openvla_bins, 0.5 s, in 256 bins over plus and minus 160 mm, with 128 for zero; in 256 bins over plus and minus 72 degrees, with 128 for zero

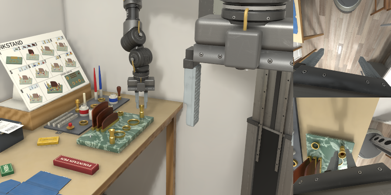R -21 33 1429, 1 94 35, 100 -1 -1, 22. L 111 30 393, 1 94 34, 89 15 -43, 110. Base. Camera 1398, -1 -94 -34

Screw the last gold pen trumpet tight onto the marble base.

128 128 128 130 220 162 29 128 128 128 128 128 128 255 128 128 128
